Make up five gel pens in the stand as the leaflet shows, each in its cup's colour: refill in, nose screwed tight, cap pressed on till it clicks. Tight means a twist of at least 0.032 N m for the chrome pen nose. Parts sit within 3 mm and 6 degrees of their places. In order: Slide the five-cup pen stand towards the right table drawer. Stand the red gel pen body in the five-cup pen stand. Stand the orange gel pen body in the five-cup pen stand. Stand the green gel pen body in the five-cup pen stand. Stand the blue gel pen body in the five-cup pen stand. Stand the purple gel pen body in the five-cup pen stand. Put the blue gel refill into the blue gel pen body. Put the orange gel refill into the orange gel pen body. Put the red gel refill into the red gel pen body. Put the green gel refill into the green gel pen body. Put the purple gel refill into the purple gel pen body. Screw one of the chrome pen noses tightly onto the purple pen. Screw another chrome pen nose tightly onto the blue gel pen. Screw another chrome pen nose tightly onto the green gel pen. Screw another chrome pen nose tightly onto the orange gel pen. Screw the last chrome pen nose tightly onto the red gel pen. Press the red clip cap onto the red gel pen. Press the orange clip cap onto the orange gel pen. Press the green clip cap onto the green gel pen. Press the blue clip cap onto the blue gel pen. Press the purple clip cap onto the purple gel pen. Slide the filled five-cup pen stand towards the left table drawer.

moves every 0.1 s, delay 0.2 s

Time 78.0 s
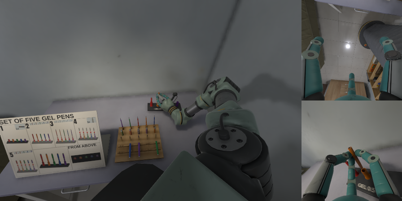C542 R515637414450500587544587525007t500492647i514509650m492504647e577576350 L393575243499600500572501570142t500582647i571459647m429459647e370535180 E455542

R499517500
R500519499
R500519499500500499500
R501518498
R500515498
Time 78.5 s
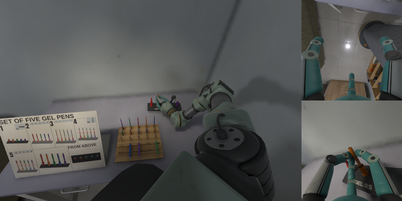C542 R514645414450501587546585526007t500492647i514509650m492504647e573582350 L393575243500600500572501570142t500582647i571459647m429459647e370535180 E455542

R501510498
hold
hold
R500499499
hold
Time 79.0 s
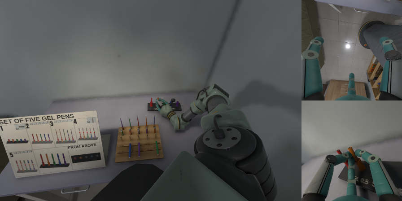C542 R514650414450501587547584526007t500492647i514509650m492504647e570585350 L393575243499600500572501570142t500582647i571459647m429459647e370535180 E455542

hold
Rt500500499i508505501m501500499
Rt500501499i511507500
Ri510506499m502500498
Rt500501500m501500499
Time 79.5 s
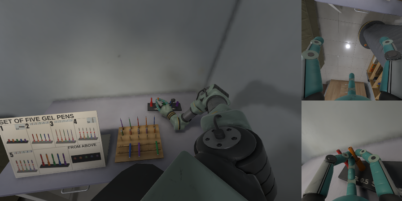C542 R514650414450501587547584526010t500492646i519512651m493504647e570585350 L393575243499600500572501570142t500582647i571459647m429459647e370535180 E455542

Ri501500498m501500500
Ri499498498
Ri498498498
hold
hold
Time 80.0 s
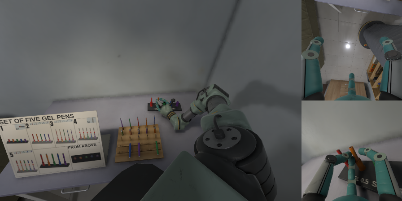C542 R514650414450501587547584526013t500492647i523513647m493504647e570585350 L393575243500600500572501570142t500582647i571459647m429459647e370535180 E455542

R500489495i500500499
R500479491
R501463489
R503451488499500500500e526464498
R507448484493502498500
R510453477486504496500
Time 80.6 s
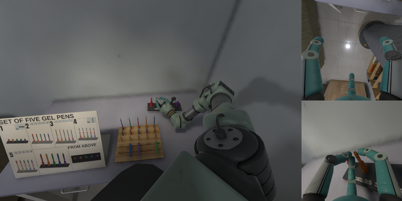C542 R514640411450501587547584525013t500492647i522513647m493504647e576578349 L393575243500600500572501570142t500582647i571459647m429459647e370535180 E455542

R511464468478505494500
R510473462473506492500
R507480458470506491500
R504486456468507491500
R500490454468507491500
